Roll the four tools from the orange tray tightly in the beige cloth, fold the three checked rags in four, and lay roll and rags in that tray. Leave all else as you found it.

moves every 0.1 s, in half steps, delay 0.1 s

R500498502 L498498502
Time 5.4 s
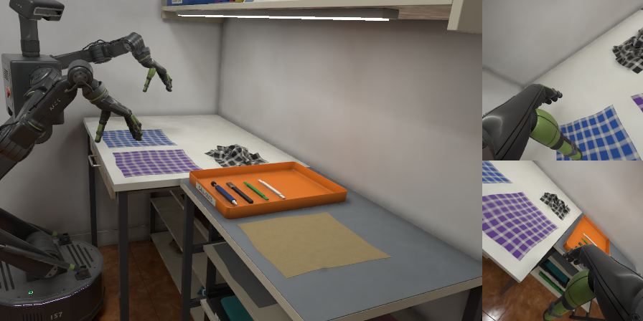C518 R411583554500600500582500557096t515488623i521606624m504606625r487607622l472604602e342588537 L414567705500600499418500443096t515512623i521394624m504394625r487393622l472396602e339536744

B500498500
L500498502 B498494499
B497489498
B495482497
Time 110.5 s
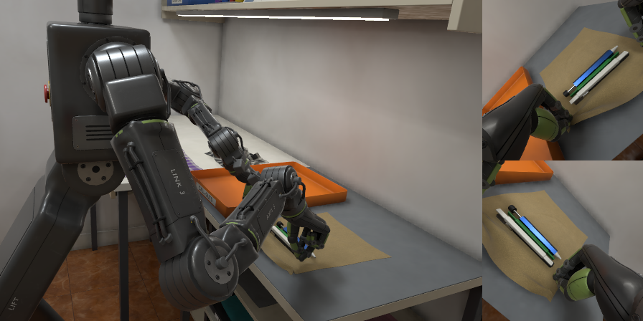C518 R543617456497600498581504558000t516544621i525547624m505541620r490543556l478542551e494580375 L521616505496600499404496474000t515461622i524456623m506458623r489457556l478458551e461550565

R509484506494500507500t499491502i499502500m501508504r500501498 L511486506498500510500
R511486506494502507500i500501500r500499501l501499501 L511488506496500509500
R513488507494502509500m500507504r500499504l501498503 L512490509496500509500
R515490507494500509500r500498505l501498504 L514490509498500510500
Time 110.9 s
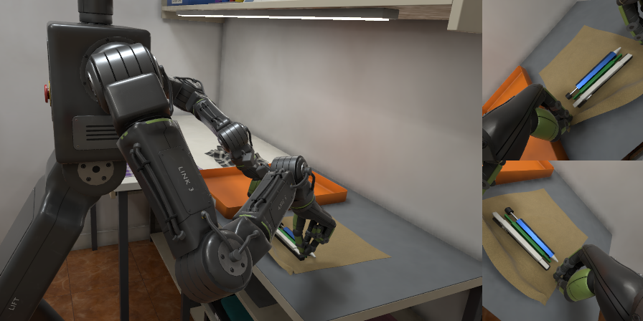C518 R545614457492600494581510557000t516541621i524550625m505543621r490544554l478543549e497579378 L523614506490600497404490474000t515461622i524456623m506458623r489457556l478458551e462548565

R514490509494500507500r500499504l501499504 L515492507498500510500
R515492507494500507500t499500501i500502501m500502501r500498509l501498508 L515494507498500508500
R513492507494500507500 L513494507498500508500
R509494506497500505500t500501501i500501500 L509494506499500506500
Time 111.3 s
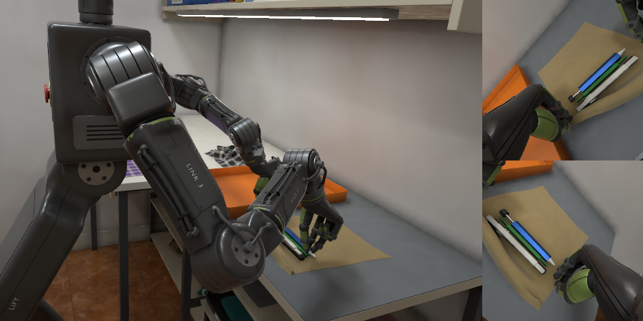C518 R549613458486598490580517557000t515535623i524550625m505549625r490541561l479540555e502578383 L526613508483599496405483474000t515461622i524456623m506458623r489457556l478458551e464546564

R505496505t500502501l500500501 L505494503
Rt501503501i500499500m501500500
Rt500504501 L498498502500500500500
Rt500505500
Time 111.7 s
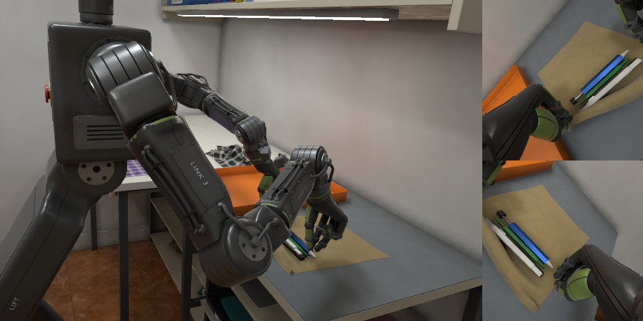C518 R550612459483598488580520557000t515537624i524551626m506550625r490540566l479539560e504578386 L528612508481598495405480474000t515461622i524456623m506458623r489457556l478458551e465545563

Rt500504499i499498499m500499499
Rt501513495i498494497m499494497r500500498l500500499
Rt503521491i497490495m499490494r500500497l501500497
Rt502519492i498491496m499491495r500500497
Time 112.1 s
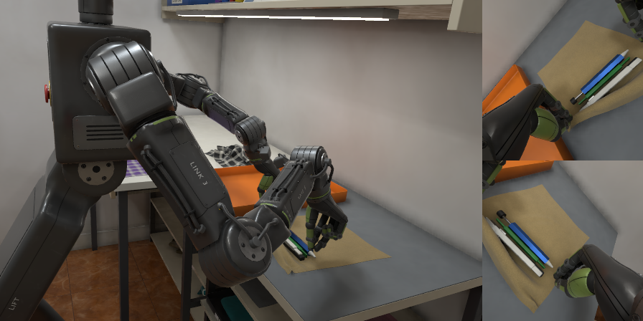C518 R550612459483598489580520557000t515542624i523549625m506550625r490540565l479539559e504578386 L528612509480598495405480475000t515461622i524456623m506458623r489457556l478458551e465545563

Rt501509497i499496498m500496498r500500497l501501497
Rt500493501i500505501m499506501r500500497
Rt499487501i500506501m499506500
Rt499484502i499506501m499506501
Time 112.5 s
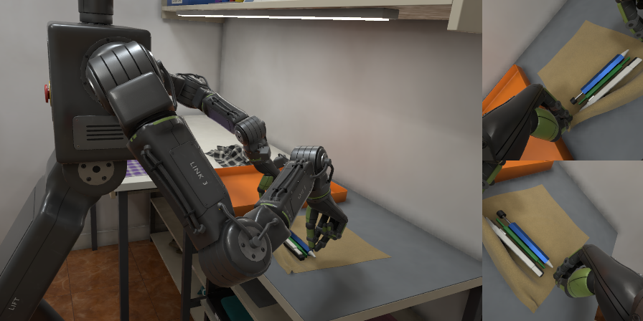C518 R550612459483598489580520557000t515541624i524551625m506551625r490540562l479540556e504578385 L528612509480598495405480474000t515461622i524456623m506458623r489457556l478458551e465545563

Rt498482502i499505501m498504501
Rt498481501i498502500
Rt497483499
Rt498487499
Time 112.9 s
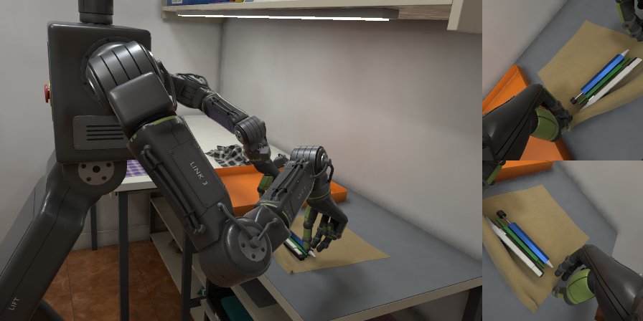C518 R550612459483598489580520557022t513519626i522556626m504556625r490540561l479540555e504578385 L528612509480598495405480474000t515461622i524456623m506458623r489457556l478458551e465545563

Rt499493499
Ri499501500
hold
hold
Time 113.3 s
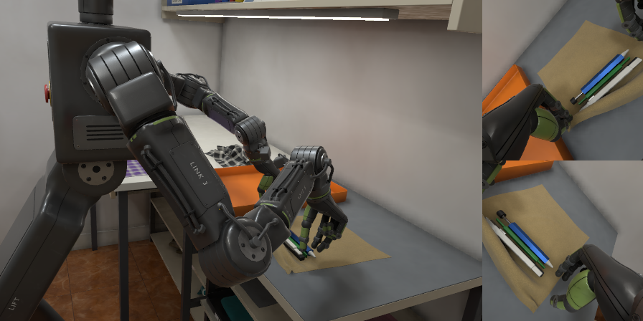C518 R550612459483598489580520557032t511510625i521557626m504557626r490540561l479540555e504578385 L528612509480598495405480474000t515461622i524456623m506458623r489457556l478458551e465545563

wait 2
R494500499501502496500
R490504498504506493500
R483512494506510489500
R477516491509514486500
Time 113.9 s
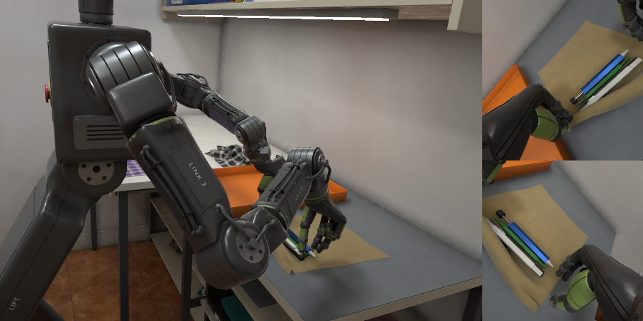C518 R549613459487599491582516555032t511510625i521557626m504557626r490540561l479540555e501579383 L528612509480598495405480474000t515461622i524456623m506458623r489457556l478458551e465545563

R474520488510514482500
R476520489510514482500
R479518491509512486500
R485516495506510489500
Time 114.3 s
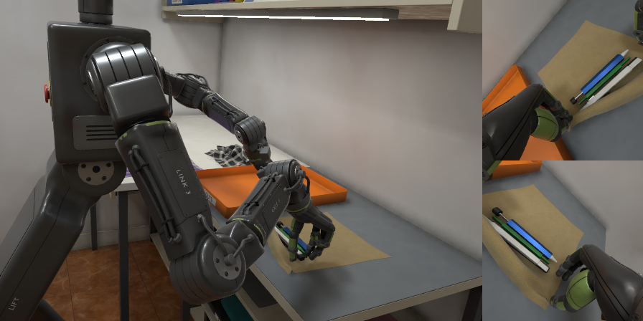C518 R546617457497600498588504547032t511510625i521557626m504557626r490540561l479540555e493582378 L528612509481598495405480475000t515461622i524456623m506458623r489457556l478458551e465545563

R492516498
R496514501
R498512502
R498512500
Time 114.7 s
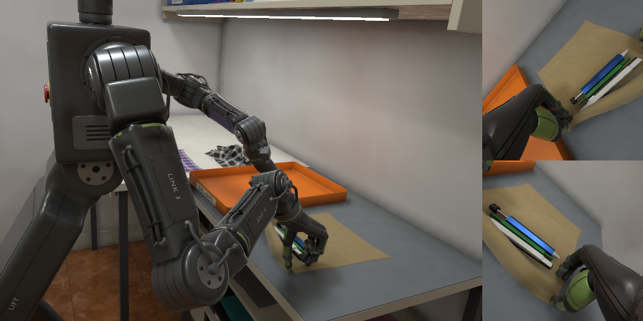C518 R544621456501600501590498543032t511510625i521557626m504557626r490540561l479540555e488583377 L528612509480598495405480474000t515461622i524456623m506458623r489457556l478458551e465545563

R496508499
R496504499
Rt500501500
Rt501499500
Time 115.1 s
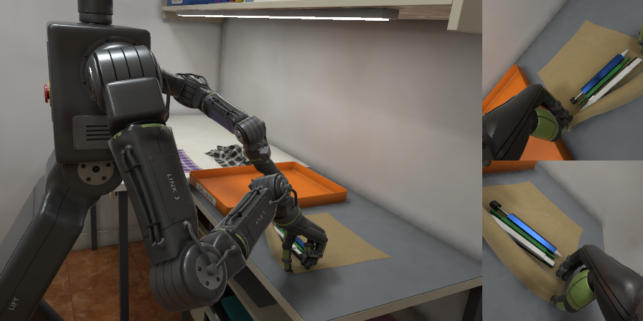C518 R544622456501600501590498543032t511510624i521557626m504557626r490540561l479540555e488584377 L528612509481598495405480474000t515461622i524456623m506458623r489457556l478458551e465545563

Rt501497500
Rt501496500
Rt503510500i501499500
Rt503518501
hold
Rt502515500
R502504502500500498500i499500500
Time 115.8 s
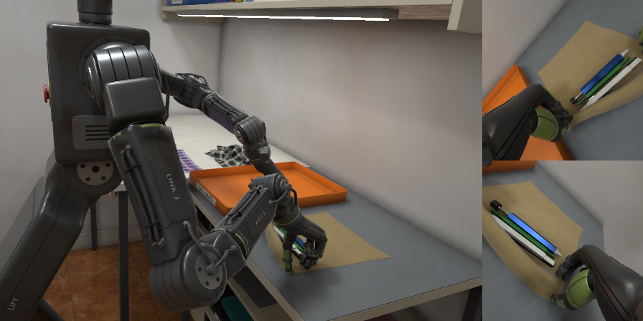C518 R543622456501600500590499543028t512514626i522556626m504557626r490540561l479540555e488584377 L528612509481598495405480475000t515461622i524456623m506458623r489457556l478458551e465545563

hold
hold
hold
hold
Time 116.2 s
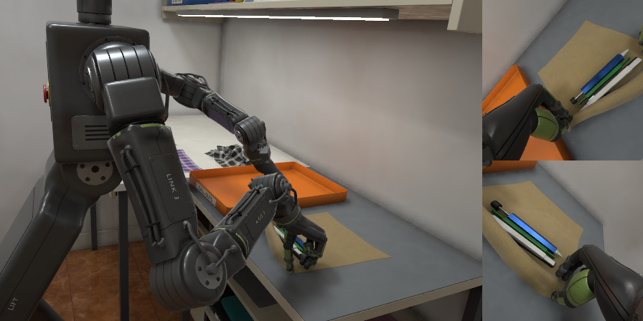C518 R544622456501600500590499543024t512518626i521556626m504557626r490540561l479540555e488584377 L528612509481598495405480474000t515461622i524456623m506458623r489457556l478458551e465545563

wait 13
R500502500
hold
R500502500500500500500
hold
R500500500
hold
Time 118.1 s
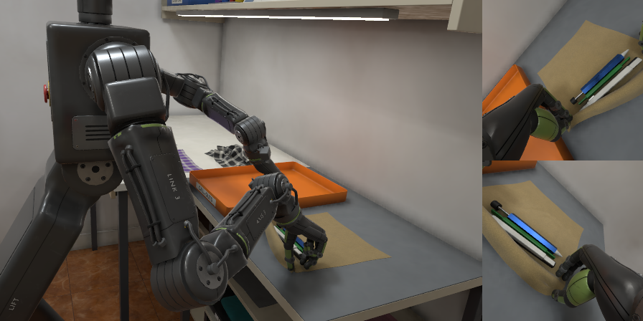C518 R544622456500600500590500543022t512520625i521556626m504557626r490540561l479540555e488584377 L528612509481598495405480474000t515461622i524456623m506458623r489457556l478458551e465545563

hold
Rt502506500
hold
Rt502511499i503495500m503496500r500500505l500499504
Rt502512499
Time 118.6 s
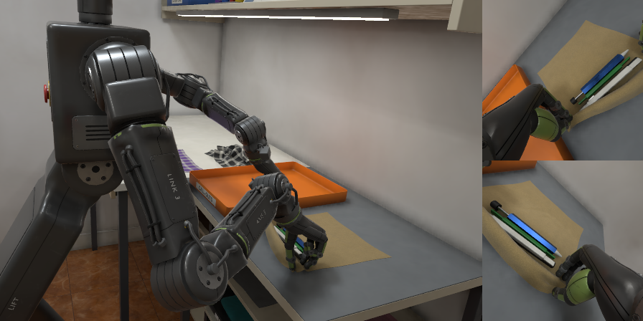C518 R544622456500600500590499543017t513524626i521556626m504557626r490540561l479540555e488584377 L528612509481598495405480474000t515461622i524456623m506458623r489457556l478458551e465545563

Rt502512499i502494500m502495500
Rt501510499i501493499m500494500
Rt501509499m500494500
Rt501508499
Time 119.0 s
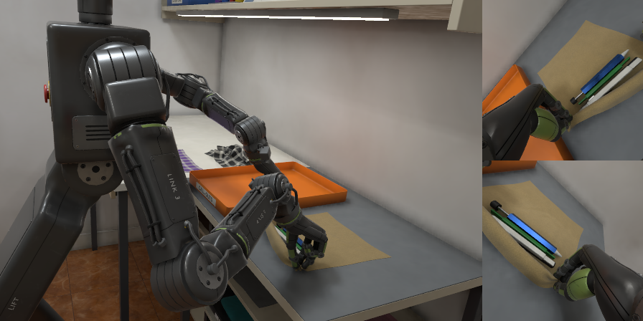C518 R544622456501600500590499543001t514534625i524549625m506550626r490540566l479539559e488584377 L528612509481598495405480474000t515461622i524456623m506458623r489457556l478458551e465545563

Rt501504499m500498499
Rt501512497i498497499m499495497r500500499l500500499
R498502500t502518494i497494497m499492495r500500497l500500498
Rt503523492i497492497m499490495l501500497
Rt503522492r500500497
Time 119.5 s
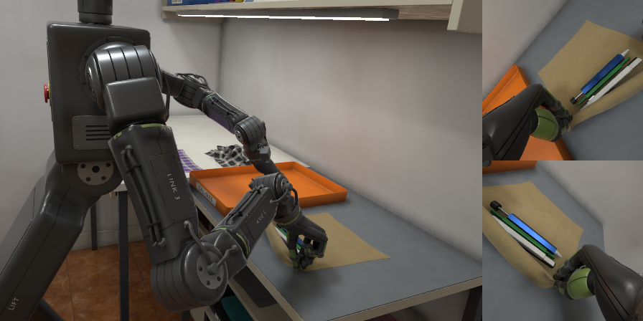C518 R544622456501600500590499543000t514535625i523547625m507548626r490540564l479539558e488584377 L528612509481598495405480474000t515461622i524456623m506458623r489457556l478458551e465545563

Rr500500497l501501497
Rr500500497
Rr500500497l500500498
R498500500r500500497l500500498
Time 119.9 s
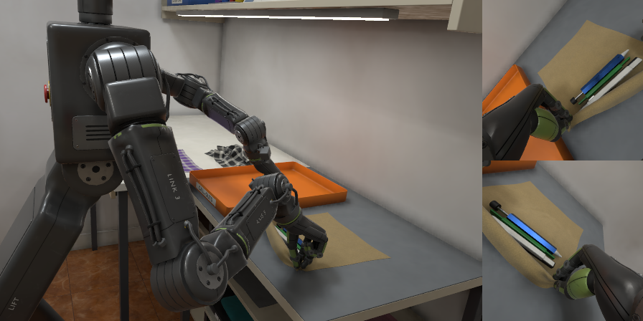C518 R544622456501600500590499543000t515536625i524546624m508548626r490540560l479540555e488584377 L528612509481598495405480474000t515461622i524456623m506458623r489457556l478458551e465545563

R498498500l500500498
R500496500500498502500r500501498l500501498
R500492502497498503500r500501498
R502486502497498503500l500501499
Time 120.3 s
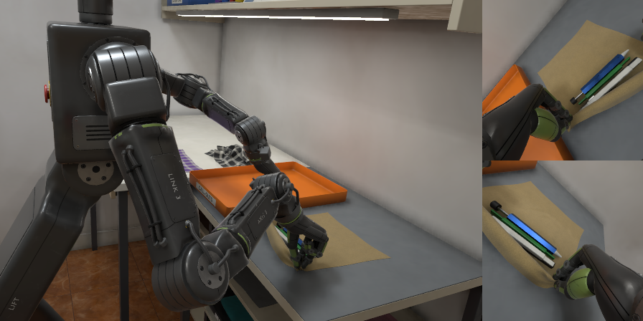C518 R544622456499600500590501544000t515536625i524546624m508548626r490541558l479540552e489583377 L528612509480598495405480474000t515461622i524456623m506458623r489457556l478458551e465545563

R502484502497498503500r499501499l500501499
R504484501497496505500
R503484503497496505500r499501499l500501499
R505486503497496505500r500502499
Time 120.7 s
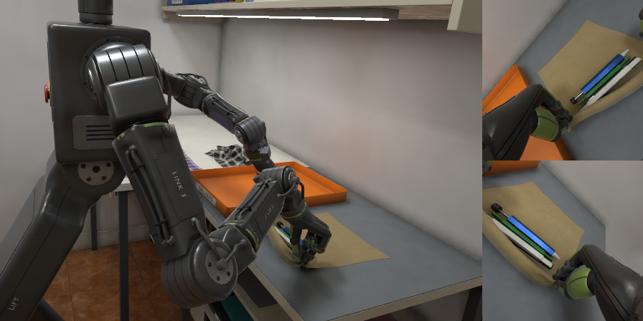C518 R545619457496600498589504546000t515536625i524546624m508548626r490541557l478541551e492583378 L528612509481598495405480474000t515461622i524456623m506458623r489457556l478458551e465545563

R505488503496496507500
R509486504496496507500
R511486504496496509500
R509486504496494509500
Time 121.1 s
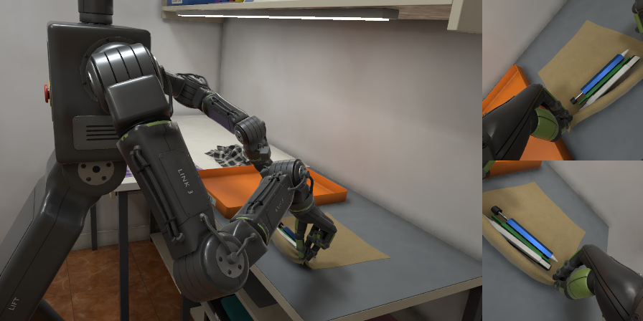C518 R547617457491599495587510548000t515536625i524546624m508548626r490543556l478542551e496581380 L528612509480598495405480474000t515461622i524456623m506458623r489457556l478458551e465545563

R509486504496494507500
R507488504497496505500
R503492503497498503500
R502494502498498502500
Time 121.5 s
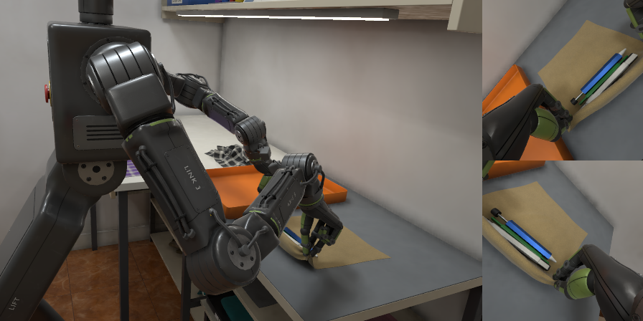C518 R549615458486599492584516551000t515536625i524546624m508548626r490543556l478542551e501580384 L528612509480598495405480474000t515461622i524456623m506458623r489457556l478458551e465545563

R498498502
hold
hold
hold
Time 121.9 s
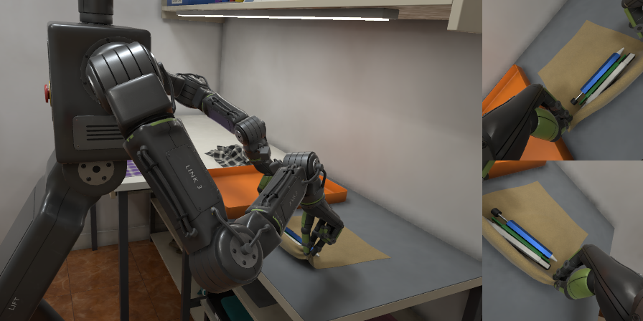C518 R549615458485599491584517551000t515536625i524546624m508548626r490543556l478542551e501580384 L528612509480598495405480474000t515461622i524456623m506458623r489457556l478458551e465545563

hold
R500498500500500502500 L502498502500500502500
R502498500497500503500 L503500503
R507496504497500505500 L509500504499500506500
R509496506494498507500 L513500507496500507500
